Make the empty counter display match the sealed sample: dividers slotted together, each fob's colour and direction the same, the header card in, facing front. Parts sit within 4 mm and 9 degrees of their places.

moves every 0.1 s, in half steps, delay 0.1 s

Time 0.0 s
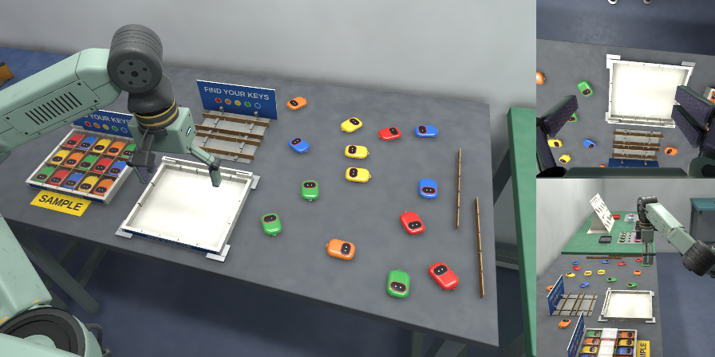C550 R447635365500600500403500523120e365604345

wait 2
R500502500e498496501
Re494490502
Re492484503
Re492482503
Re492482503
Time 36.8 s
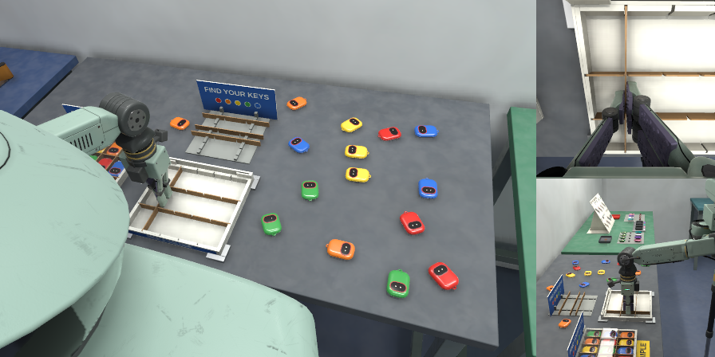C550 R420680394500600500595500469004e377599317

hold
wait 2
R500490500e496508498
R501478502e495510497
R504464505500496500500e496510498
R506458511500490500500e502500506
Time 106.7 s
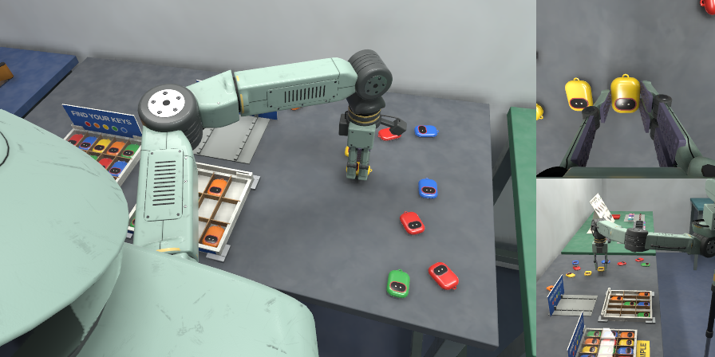C550 R534676404501600501475501403039e447611377

R486498496500494500500
R470498488500486500500
R442494480500474500500
R421492472498464501500
R404492464497456500500
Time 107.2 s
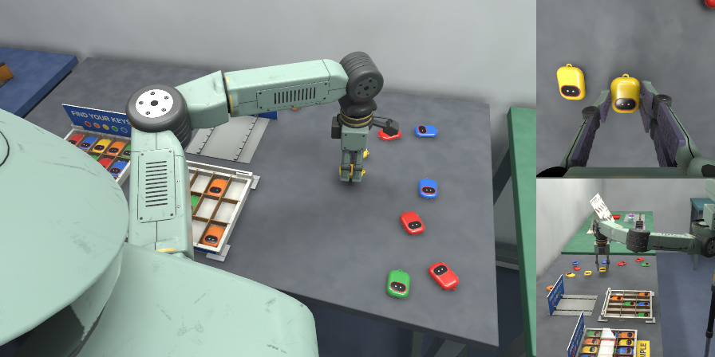C550 R528675402501600501485501401039e441610376

R396494460497452500500
R392492459498450501500
R391492457498448501500e396484445
R394492457497450500500
R392492459496450501500
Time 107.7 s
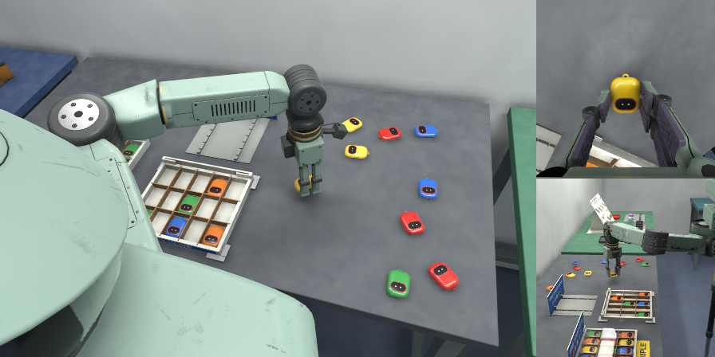C550 R501673392501600501527501404039e414604365

R391492460497450503500
R391494460498450501500
R393496460498450501500
R392498459498450501500
R392500459498450501500
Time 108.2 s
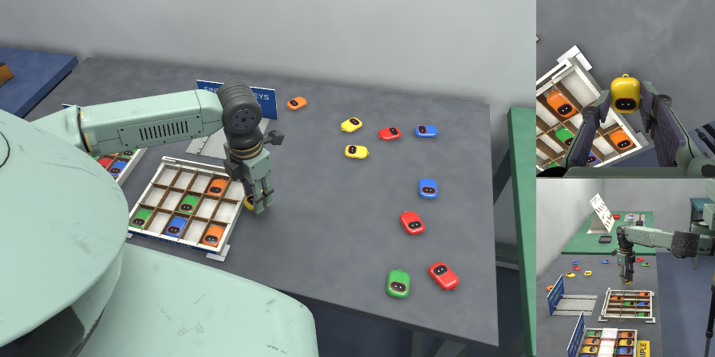C550 R473671381500600501567500425039e391600343

R396500460497452500500
R401502464497454500500
R410506468498458501500
R436516475498470501500
R462526485498482501500
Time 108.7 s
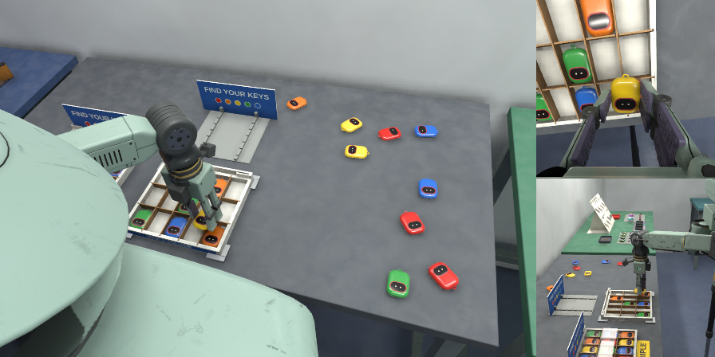C550 R446672371501600500592499460039e376599315

R482526494500492503500
R494520499
R500510500500500500500
hold
hold
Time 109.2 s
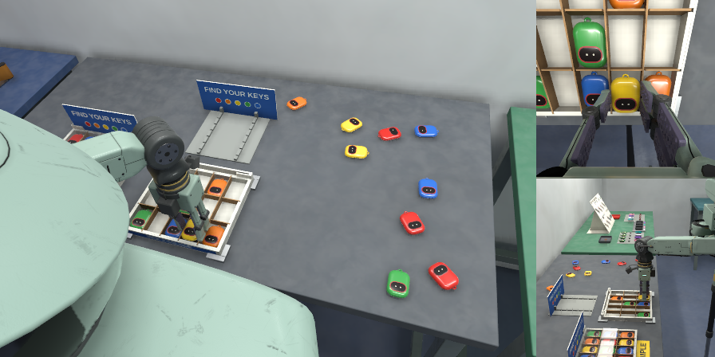C550 R441677369500600500595500468039e374601310

hold
R500500500500500500515
R500500500500500500508
hold
hold
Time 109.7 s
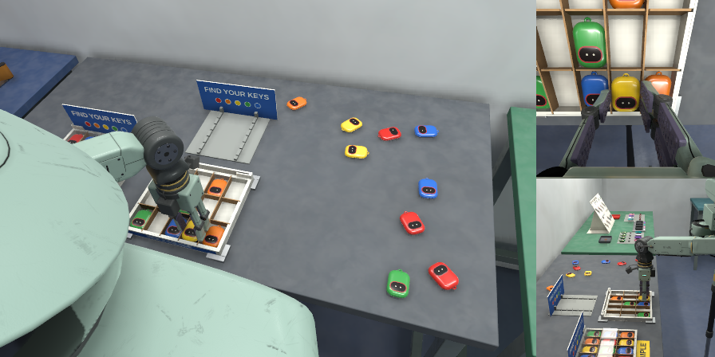C550 R441677369500600500595500468043e374601310

hold
hold
R503490503500500500505
R508480504500502500500
R524480514500510500500
R543484524500520500500
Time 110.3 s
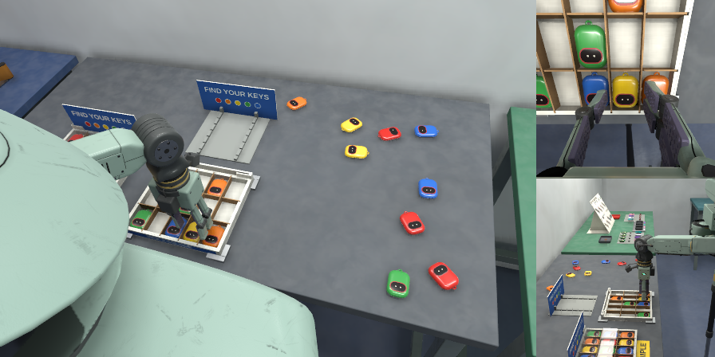C550 R442675369500600500595500467052e375600311

R567490538500530500500
R582498547500534500500
R591500552500538500500
R594500553502540499500
R594500553502540499500
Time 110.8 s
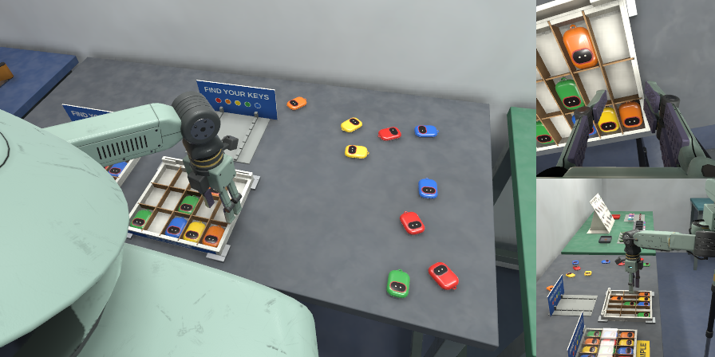C550 R459673380500600499583500444052e384600332

R595500554502540499500
R592500554502540499500
R594500553502540499500
R594500553502540499500
R592500554502540499500
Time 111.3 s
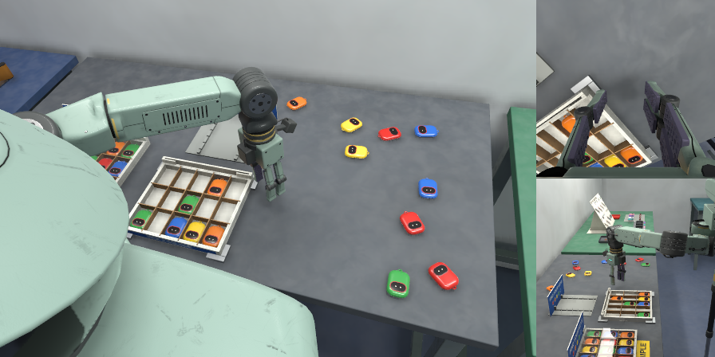C550 R484673394500600499557500418052e403603356

R595500554502540499500
R595500554502540499500
R591500552502540499500
R594500556502540499500
R592502554503538500500
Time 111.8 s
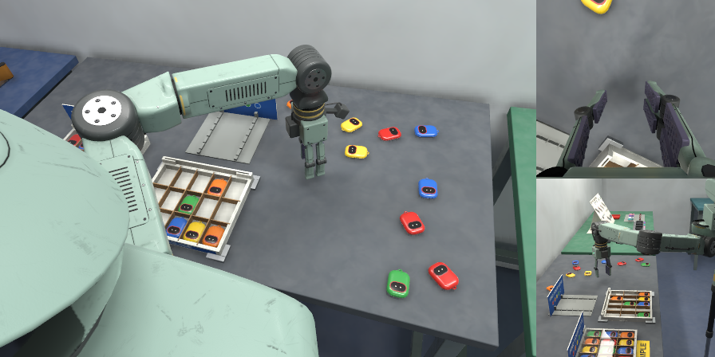C550 R509673408500600499523499403052e427607371

R591504552503538500500
R586512549502538499500
R575522545502534499500
R553522534503524497500
R533518522503514497500
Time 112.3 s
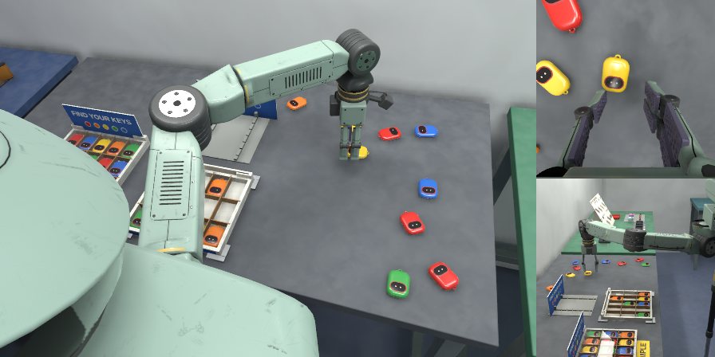C550 R532675421499600499489498401052e453613378

R513508513503506500500
hold
R500500500502500499500
hold
hold
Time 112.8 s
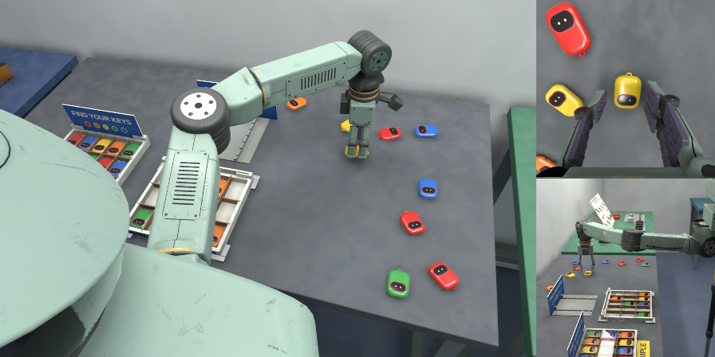C550 R537678424500600500483500402052e459615378

R499502498500506500500
R497502497500512500500
R497508497500512500500
R499514498500508500500
R499516498
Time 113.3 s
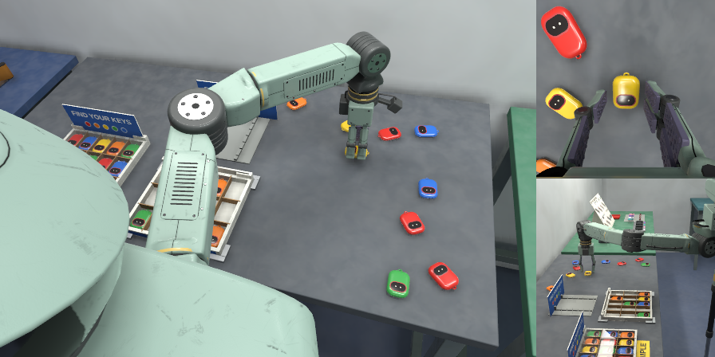C550 R536678423500600500477500403052e458615378

R498512501500500500482
R498506501
R500504500
hold
R500500500
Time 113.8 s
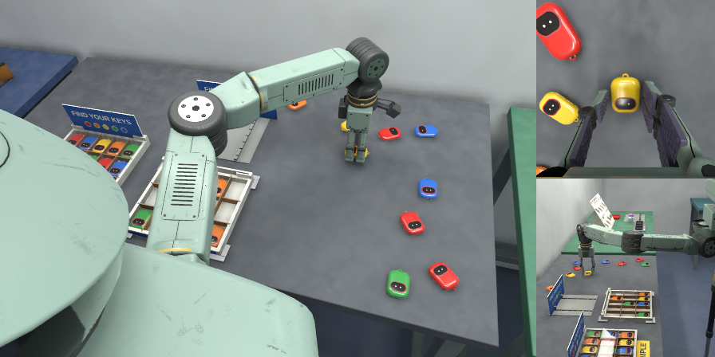C550 R536681423500600500475500403042e458617378

R500490500
R500480500
R500474500500500500494
R500474500
R500484500
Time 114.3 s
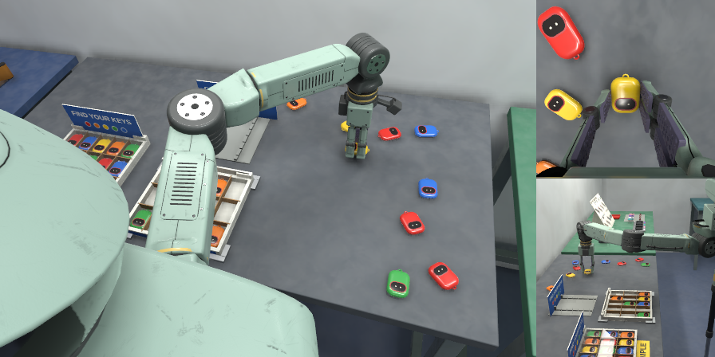C550 R536678423500600500475500403039e458615378

hold
R500500500
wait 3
R487498497500496500500
R468496492500488500500
R440490487500478500500
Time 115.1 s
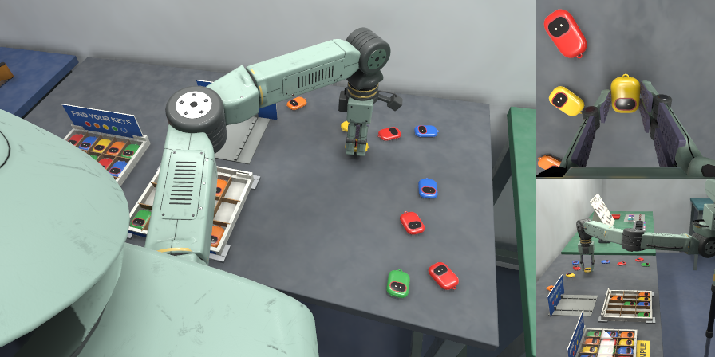C550 R535676423500600500476500403039e457614378

R415488481500470500500
R397486478499464498500
R387486475497462500500
R386486474497460500500
R389486474498460501500
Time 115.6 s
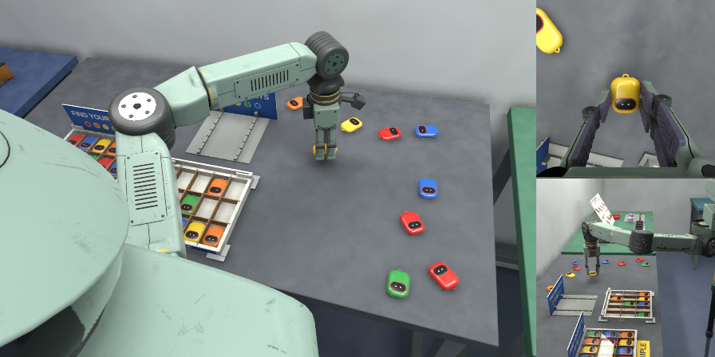C550 R513673418501600501503501400039e433609374

R389486474498460501500
R386486474498460501500e410486449
R385486472498460501500e409490442
R383486473497460500500
R386486474497460500500
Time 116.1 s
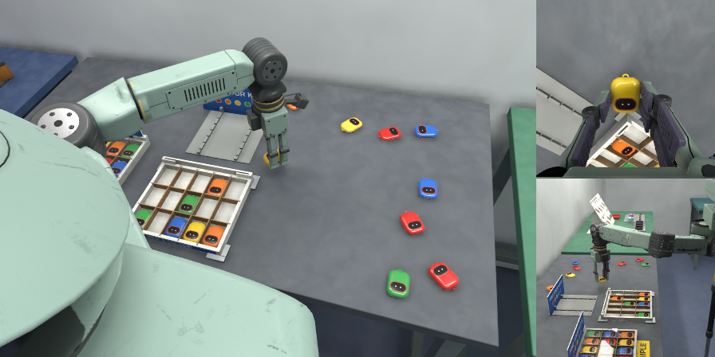C550 R484669411500600501539501408039e408605360

R385488475498460501500
R385492475498460501500
R386496474498460501500
R386498474498460501500
R389500474498460501500
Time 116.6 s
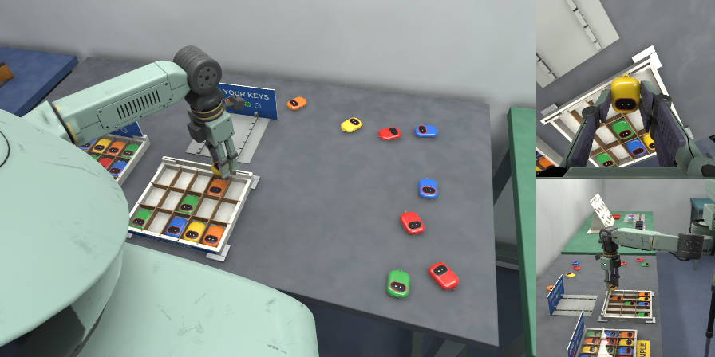C550 R454667404500600501569500428039e388602341

R385500475498460501500
R387504475498462501500
R397514478500464500500
R406528479500466500500
R431538484500474500500
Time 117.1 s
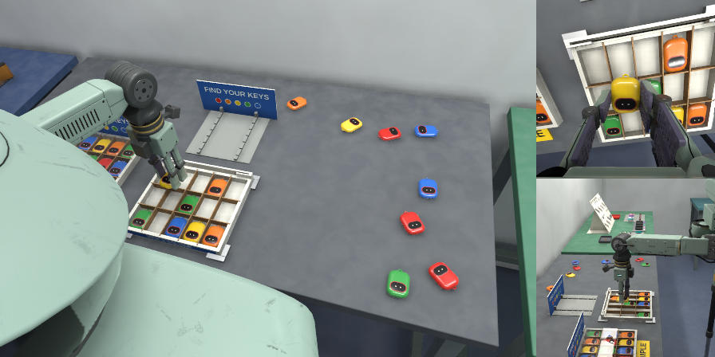C550 R424668397500600500590500456039e377602320

R458544490498484501500
R482536497
R494524499
R500510500
hold
